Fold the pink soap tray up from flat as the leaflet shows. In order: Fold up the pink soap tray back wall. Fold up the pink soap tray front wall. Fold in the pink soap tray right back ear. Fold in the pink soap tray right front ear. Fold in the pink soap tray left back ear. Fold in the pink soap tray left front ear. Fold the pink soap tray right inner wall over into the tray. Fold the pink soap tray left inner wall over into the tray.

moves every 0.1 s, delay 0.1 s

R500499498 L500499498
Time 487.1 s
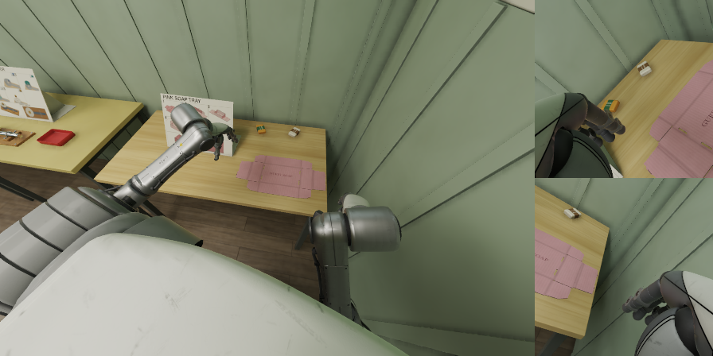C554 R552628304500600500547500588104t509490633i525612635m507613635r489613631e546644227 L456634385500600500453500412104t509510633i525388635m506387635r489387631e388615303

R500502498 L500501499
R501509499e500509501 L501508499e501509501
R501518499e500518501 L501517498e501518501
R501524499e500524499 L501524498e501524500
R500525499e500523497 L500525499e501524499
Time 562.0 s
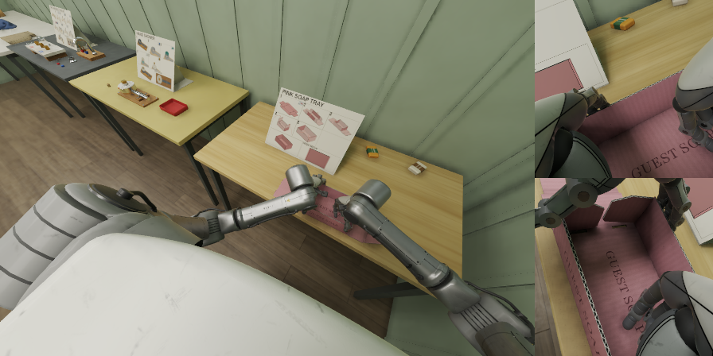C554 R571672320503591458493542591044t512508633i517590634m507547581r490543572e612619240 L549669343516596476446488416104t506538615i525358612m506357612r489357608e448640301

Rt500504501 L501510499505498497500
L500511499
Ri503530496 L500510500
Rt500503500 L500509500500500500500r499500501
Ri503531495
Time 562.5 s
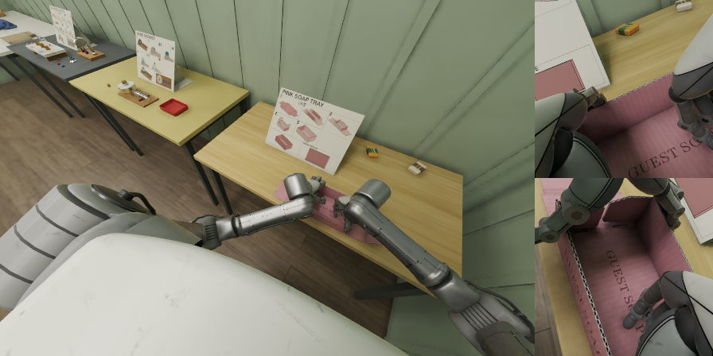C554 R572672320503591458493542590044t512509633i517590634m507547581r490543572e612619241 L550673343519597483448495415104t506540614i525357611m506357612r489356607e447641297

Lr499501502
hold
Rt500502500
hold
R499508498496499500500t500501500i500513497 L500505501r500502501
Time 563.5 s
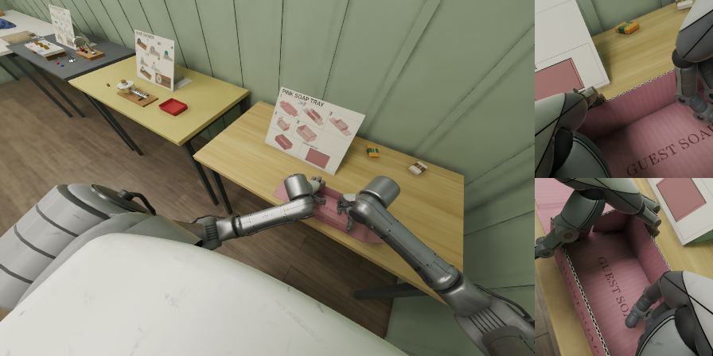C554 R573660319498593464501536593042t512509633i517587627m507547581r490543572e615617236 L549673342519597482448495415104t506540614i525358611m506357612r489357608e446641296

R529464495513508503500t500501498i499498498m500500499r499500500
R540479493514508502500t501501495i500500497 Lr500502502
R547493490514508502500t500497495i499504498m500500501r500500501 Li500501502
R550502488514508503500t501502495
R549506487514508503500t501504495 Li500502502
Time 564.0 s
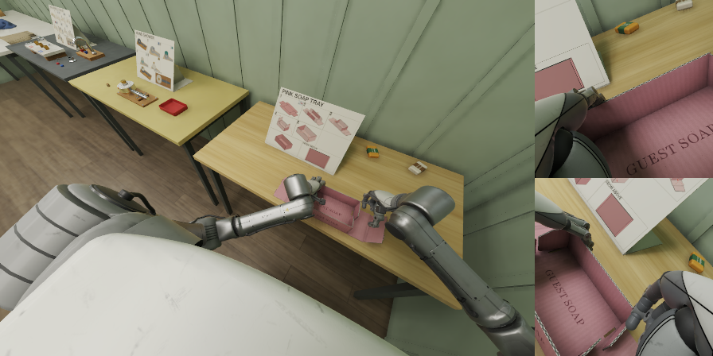C554 R592651316490599488513513598035t513514627i516584625m507547580r489543571e623615215 L549673342519597482448495415104t506540614i525356611m506357612r489356608e446641296

R548510486514509502500t500510499i501491498m500500499r500500498
R547513485515509502500t500499500i501500500m500501500r500500499 Lr500502502
R542519483515508502500t499501501i500499500m500501500 Li500503502
R536525481513509503500t500497498i500505501m500500501r500500501
R524528485508512506500
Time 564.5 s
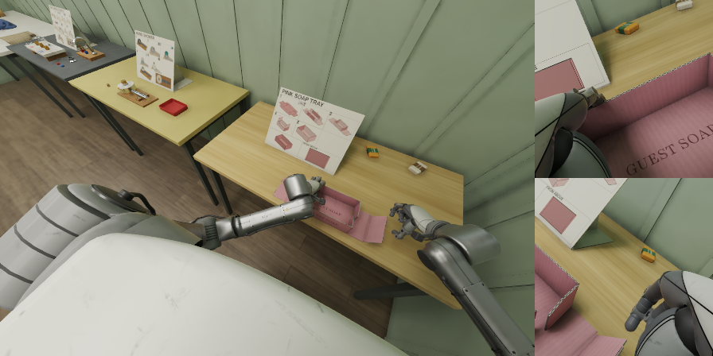C554 R615659309485598514528490596032t514517626i517582625m507548580r489543570e619616190 L549673343519597483448495415104t506540614i525357611m506357612r489356608e446641296

R513528491503515509500i500502500
R504529496501514511500 Li500502502r500503502
R499531499501512513500
R491530503503507513500
R483525508504503512500
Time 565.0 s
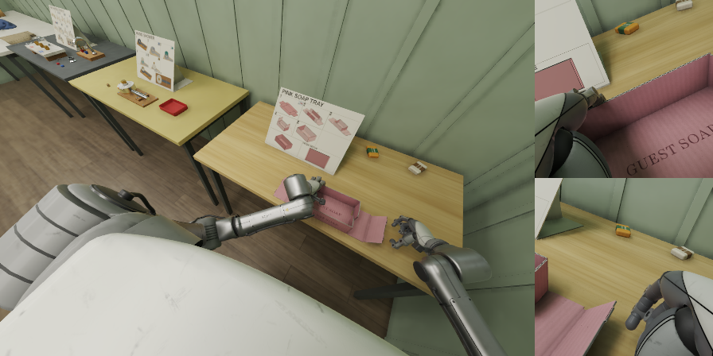C554 R617674308469592523549495587033t514517624i517584625m507547581r489544571e608624187 L549673343519597483448495415104t506540614i525357611m506357612r489357608e446641296

R474515513505500510500 Lr500502502
R471506515507498507500
R476500511509498501500 Li500503502
R484497506511500496500 Li500503503
R489495503514502493500
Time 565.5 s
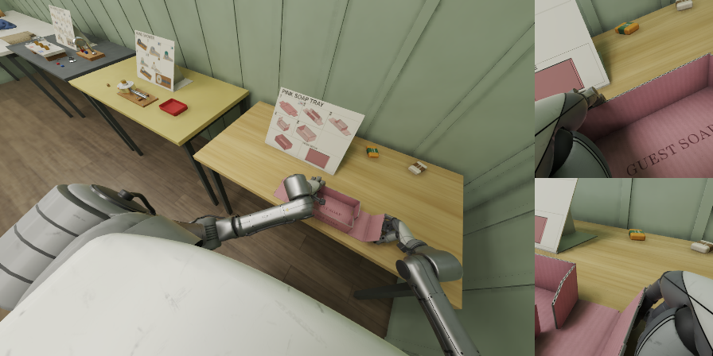C554 R606677314462586534548486587033t514517624i516584625m507547581r489544571e600630188 L549673343519597483448495415104t506540614i525357612m506357612r489357608e446641296

R491495501515502492500
R492495500516502491500 Lt500499501
R491495500516502491500 Li500504503
R489495500516504492500
R487493502513506492500 Li500505503
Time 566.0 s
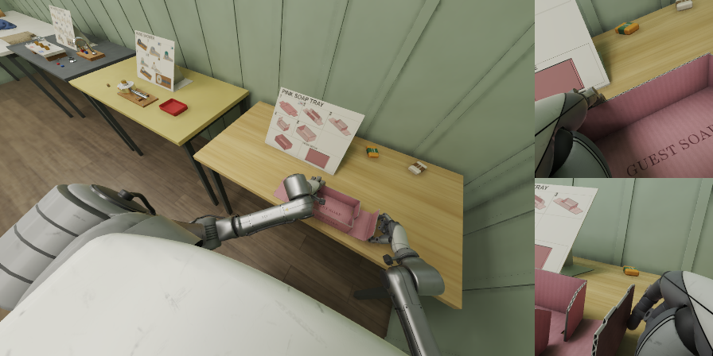C554 R602675315476578558548458577033t514517624i516585625m507547581r489544571e580638183 L549673343519597483448495415104t506539615i525356611m506357612r488356608e446641297

R484489507505507492500
R481484512498505491500t500501500
R482482512494502489500 Li500504503
R484484511494498488500i500498501
R485488511495495487500t500502500
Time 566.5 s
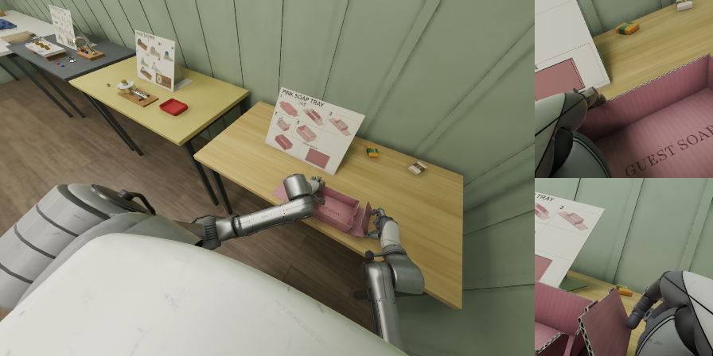C554 R597668319493581558543450575034t514516624i516585625m507547581r489544571e564643188 L549673343519597483448495415104t506539615i525358612m506357612r488357608e446641297

R486491511496493487500
R486493510497491489500i501499501
R486495509497489490500
R486496509497489490500 Li500503502
R487496508497488491500 Lt500499500
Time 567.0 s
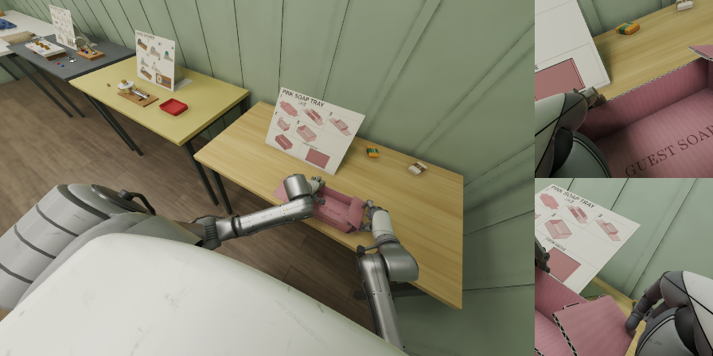C554 R590664324501585553520448583032t514518624i516584626m507547581r489544571e572642191 L549673343519597483448495415104t506539615i525358612m506357612r488357608e446641297

R490497506499485494500t500499500 Li500502502r501503502
R495499502500482498500i500499499
R498500500500481500500
R499499499499480500500
R498499500499480499500
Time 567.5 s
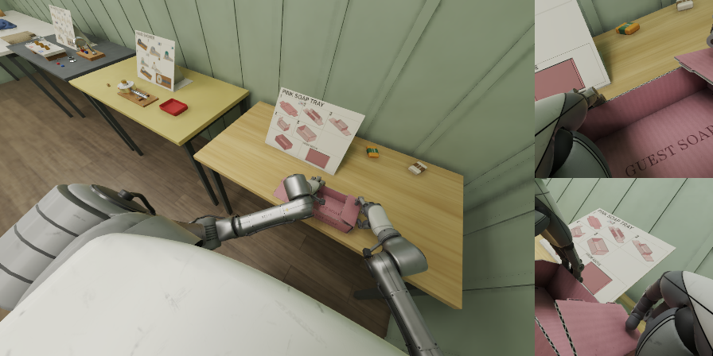C554 R586664326491586551491448585032t514517624i516584625m507547581r489544571e599632192 L549673343519597483448495415104t506540614i525358612m506357612r489357609e446641296

R497500500500481500500 Li500502502r500502502
R497500500500481500500i501500500
R498500500499480500500i500501500
R498499500499480500500 Lr500502501
R498499500499481500500
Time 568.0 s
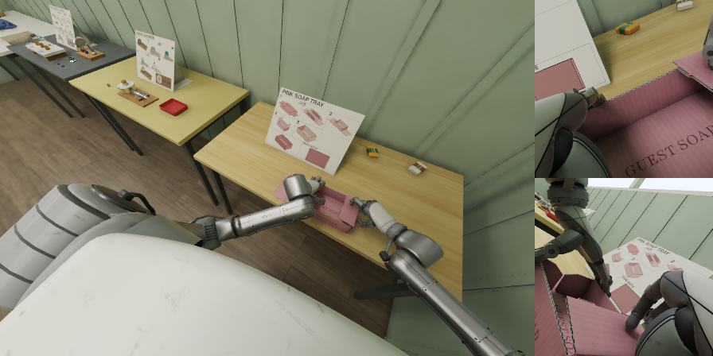C554 R584664326477586546463449577033t514517624i516585625m507547581r489544571e628609204 L549673343519597483448495415104t506540614i525357612m506357612r489357608e446641296

R498499501499481500500i500499500 Lt500499501
R498499501499481499500 Li500503502
R499499501499480499500 Lr500501502
R498499500499482500500
R500499500499488500500
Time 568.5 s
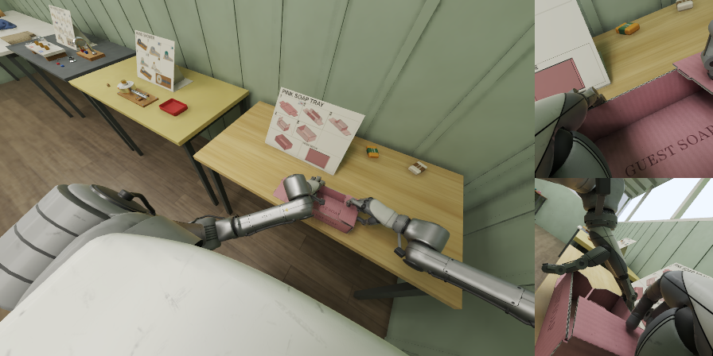C554 R583664326465586536439449561033t514517624i516584625m507547581r489544571e641582228 L549673343519597483448495415104t506539615i525358612m506357612r488357608e446641296

hold
hold
R499499500
Lr501502501
hold
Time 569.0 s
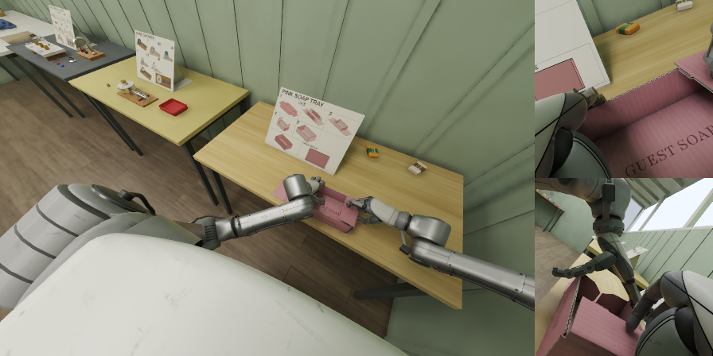C554 R583664326463586534437450559032t514517624i516584625m507547581r489544571e641579232 L549673343519597483448495415104t506539615i525358612m506357612r489357608e446641296

R499499499i500500501
hold
hold
R498500500499500499500
R497503502495500495500t501503498i501497498 L500500500i500502502e500498505
R497506504491500490500t501505498i501496498 L500497501
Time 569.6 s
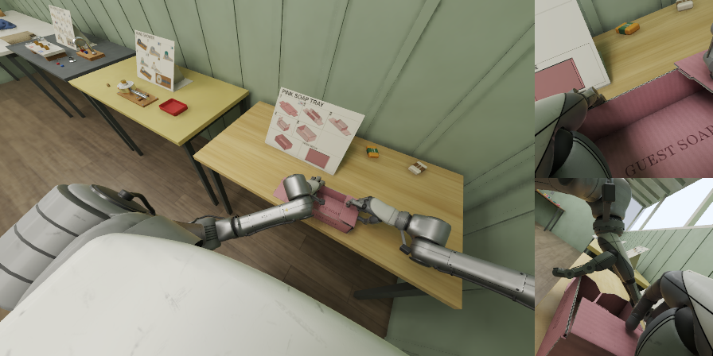C554 R582664326465588532436453560032t514517623i516584625m507547581r489544571e641578233 L549673343519597483448495415104t506539615i525358612m506357612r489357608e445641297

R497507504489500487500 L500494502t500499500
R497505502489500487500t500498501i500496500 L499493503r500501501
R498504500489500487500t500502501i500495499m500500499 L499494502
R499504499490500489500t500503501i500495499m500500498r500500498 Li501500500r499499499
R499503499492500492500t500505499i500495499m500500497
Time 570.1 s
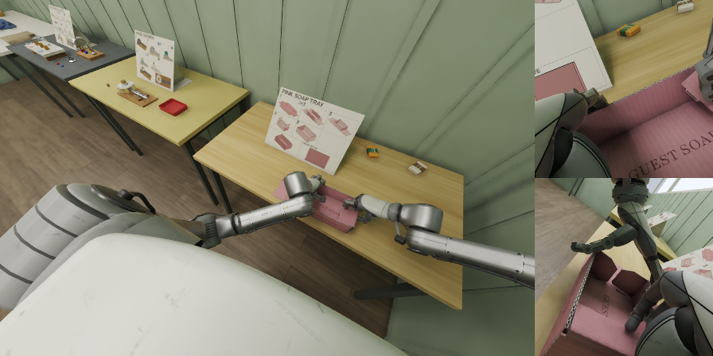C554 R583668326485598514429479567026t515521623i517578623m507547580r489544571e641569244 L549671343519597482448495415104t506538615i525359613m506357612r489358609e446640298

R499502499495500494500m500500497r500500498 Li500499499
Rt500505498i501495499r500500498 Lt500501499
R498499500t500505499
Rt500505499
Rt500505499i500496499m500500499
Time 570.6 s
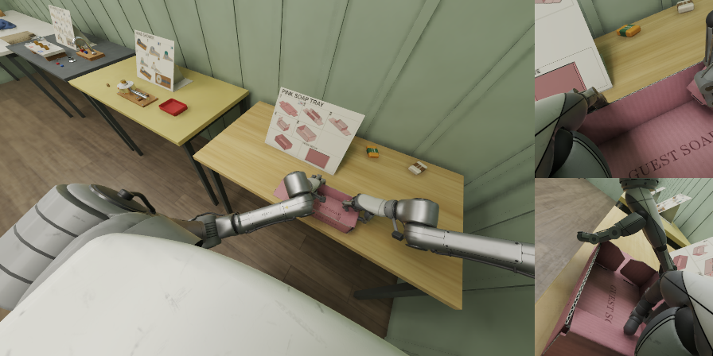C554 R583669326490599510428486568021t515524622i518574622m507547577r489544568e640566247 L549671343519597482448495415104t506539615i525358612m506357612r488357608e445640298

R499499500t500506499i500495499
R500499499t500507499i500494499m500500499r500501499
Rt500508499i501494499m500500499 Lr501500500
R500499499t500508499i501493499m500500499r500501499
R500499499t500509498i501493498m500500498r500500499 Lr501500501
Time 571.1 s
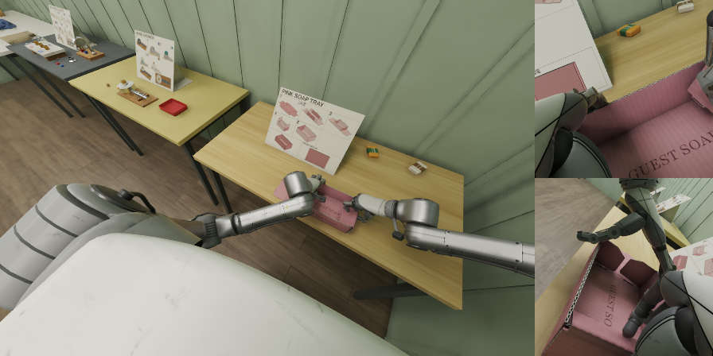C554 R583669326490599510428486568015t516528622i518570622m507547575r489545567e640566247 L549671343519597482448495415104t506539614i525358612m506357612r489357608e445640298

R500499499t500510498i501492498
Rt500511498i501492498r500500499
R499499499t500511498i501492498m500500499r500500499 Li500501500
R500499499t500511497i501491497r500500499
R500499499t500512497i501490497r500500499 Lr500501500
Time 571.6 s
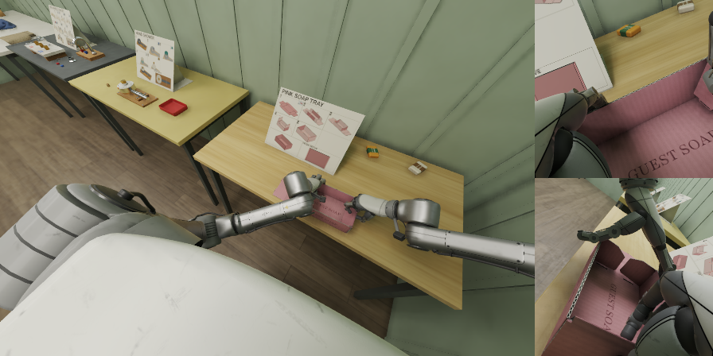C554 R584669325490599510428486568005t517534622i519564621m507547573r489544565e640566247 L549671343519597482448495415104t506539614i525358611m506357612r489356608e445640298

Rt500512496i502490496m500500499
R500499499t500513496i502489496r500501499
Rt500515495i502487495m500501499r500501499 Li500500501r499501501
R500499498t500515495i502486494r500501499
Rt501516494i503485493m500501499r500500499
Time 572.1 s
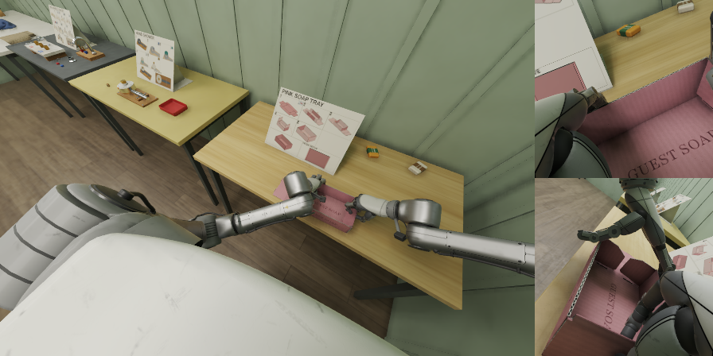C554 R584669325489599510427486567004t517536622i519563623m507548572r489546564e640566247 L549671343519597482448495415104t506539614i525357612m506357612r489357608e446640298

R500500498t501518493i503483491r500500499
R500500499t501518493m500500499r500500499 Li500501500
R500499499t501519493i503481490m500500499r500500499
R501499499t501519492i503481489
Rt501520492i504480489m500500499r500500499
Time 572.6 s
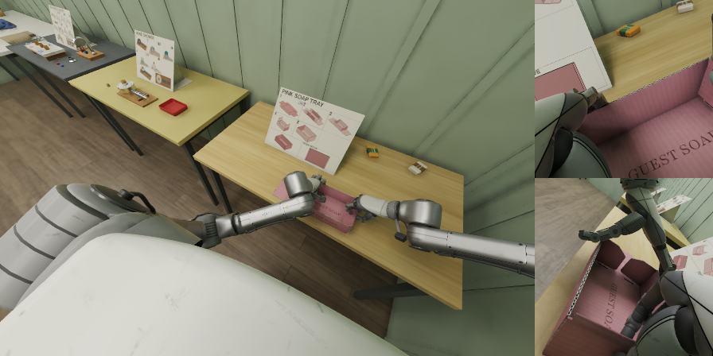C554 R585669325489599510427486567003t517537622i519563624m507548570r489545563e641565247 L549671343519597482448495415104t506539614i525358611m506357612r489357608e446640298

Rt501521491i504479488m500500499 Lr500501501
Rt501521491i504478487r500501499
Rt501522490i504478486m500500499r500501499
Rt501522490i504477486
Rt502523490m500501499r500500499
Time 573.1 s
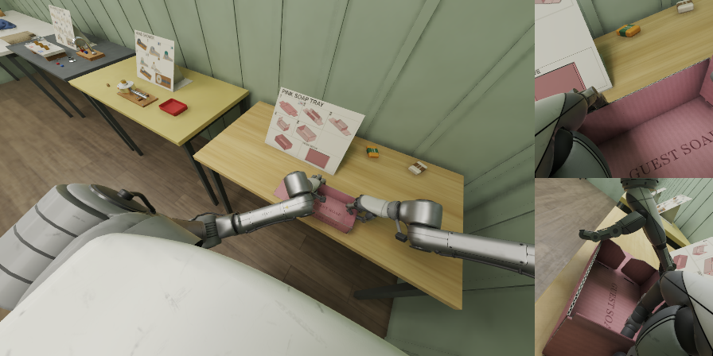C554 R585669325490599510427486567002t517537622i520563624m507548569r489546561e641565247 L549671343519597482448495415104t506539614i525358611m506357612r489357608e446640298

Rt501522490i504477485
Rt501522490m500500499 Lr499502500
Rt501522490
Rt501522490
R500503499t501522490
R500507499t501522490 Li499500501r499500501
R500510499t501522490
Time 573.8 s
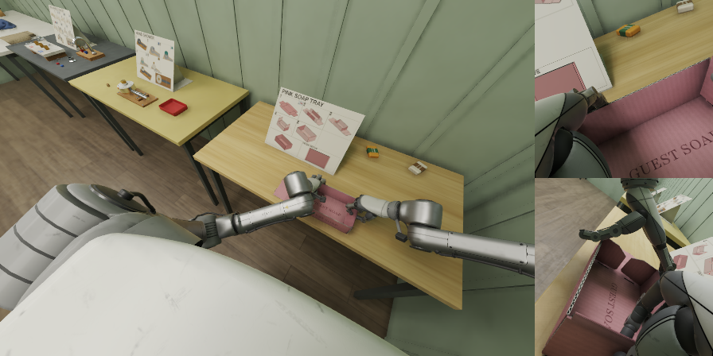C554 R585669325489599510427486567002t518537622i520563624m507548568r489546561e640566247 L549671343519597482448495415104t506539614i525358611m506357612r489358608e446640298

R500513499t501522492
R500515499t502522491i504478487
R500516499t502522492i504479488 Li500501501
R499514498t502522492
R499513498499501500500t502522493i504481490
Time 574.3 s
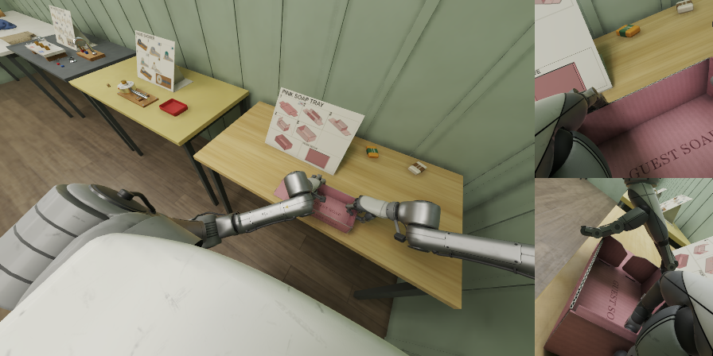C554 R586671326490599510427486567001t518537620i519560621m507549567r489546561e640567248 L549671344519597482448495415104t506539615i525357612m506357612r488357608e446640299

Rt502522493 Li500502501r500501502
Rt502522493 L499500500
Rt502522492
Rt502521493i504483491
R500514498t502518494i503485492
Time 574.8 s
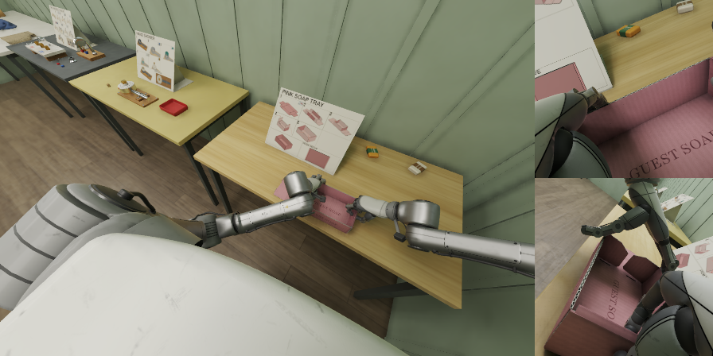C554 R586671326490599510427486567001t518537620i519559621m507549567r489546561e640567249 L549671344519597483448495415104t506539615i525357612m506357612r489356608e446640299

R500515498t501516496i502487494
R500516498t501515496i502488495 Lr500502501
R500517498t501514496i502490495 Li499502501
R500517498t501514496i502491496m500499502 Lr500503501
R500518497t501514496
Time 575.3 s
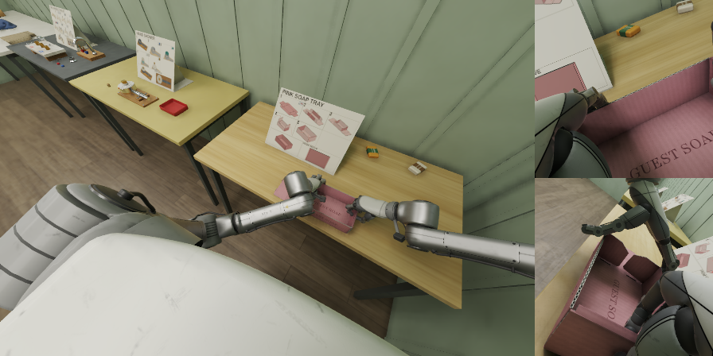C554 R586672326491599510427486567001t517536621i520557621m507550565r489546561e640567249 L550671344519597482448495415104t506539615i525358612m506357612r489356608e447640299

Rt501514496i501494497
Rt501514497
Rt501514497
Rt501514497 Lr499500501
Rt501514496
Rt501514496i501495498 Li499500500
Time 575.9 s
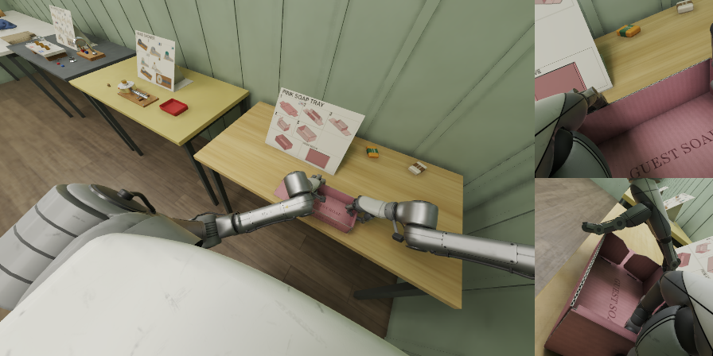C554 R586672326491599510427487567002t517535621i520556620m507550565r489546561e640568248 L549671344519597483448495415104t506539615i525358612m506357612r489357609e446640299

Rt501513496i501496498
R501516497t501511497i501497499 Lt500501499
Rt501510498i500498499
Rt501509498
R501517497t501509499i500499500
Rt501508498 Lr499500500
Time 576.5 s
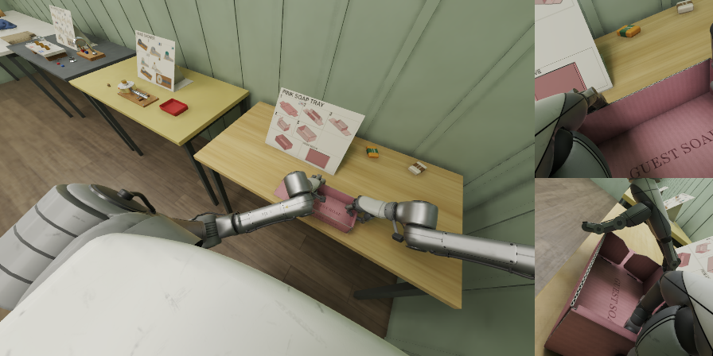C554 R586672326491599510427486567003t517535621i520557621m507550565r489546561e640568248 L549671344519597483448495415104t506539614i524358612m506357612r489357609e446640299

Rt501508498 Lt500500501i501500500
Rt501508498i499500500 Lt500500501
Rt501508499 Lt500500499
Rt501508499 Lt500501498
Rt501508499
Rt501508498 L500498501r500501501
R501514496t501508498 L498488503502499501500t500501499
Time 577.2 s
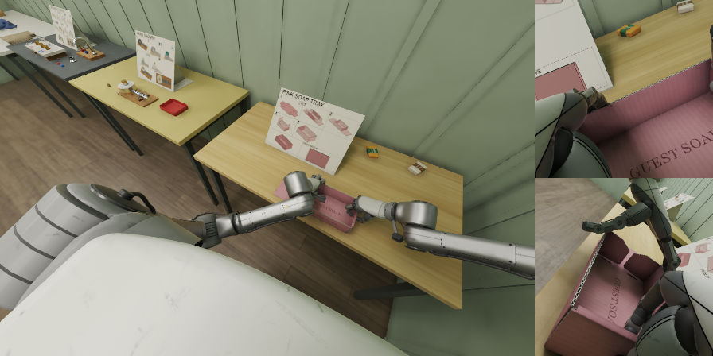C554 R586673326491599510427486567003t517534622i520557621m507550565r489546561e640569248 L549671344519597482448495415104t506539615i525358612m506357612r488357608e447640299

R501513497t501508498 L495476505504499501500
R500513497t501508499 L494469505505499501500
Rt501508499 L494470505504500501500r500499499
Rt501508499 L496481504503500501500
Rt501507498 L498492502
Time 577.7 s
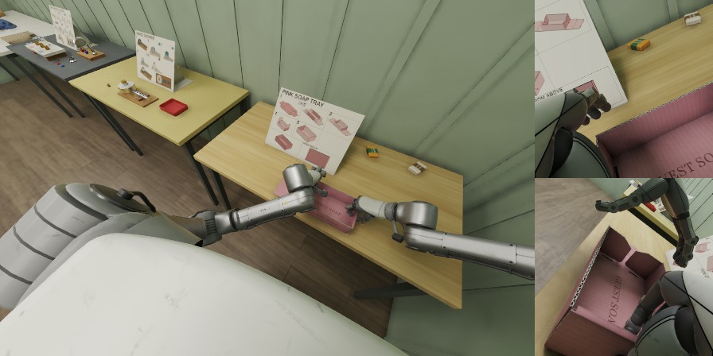C554 R586673326491599510427486567003t517534622i520557621m507549565r489546561e640569248 L547658347518598490449500414104t506539615i525358612m506357612r488357608e446639302

Rt501507498
Ri500501500
hold
Rt501508499 Lt500498503i498503505m500508504r500502501
Rt501508499 Lt501490509i495512513m499537510r499526512
Rt501508499 Lt502480514i493523519m499575497r498572506
